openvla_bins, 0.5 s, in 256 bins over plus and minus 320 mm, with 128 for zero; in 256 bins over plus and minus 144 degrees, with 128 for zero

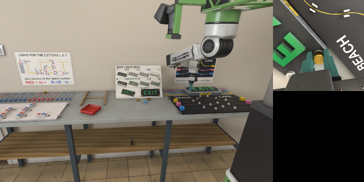R 504 -19 1384, -2 93 35, -39 32 -86, 24. Base. Camera 537, 2 -93 -36

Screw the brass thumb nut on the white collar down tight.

128 128 128 128 154 138 105 128 128 128
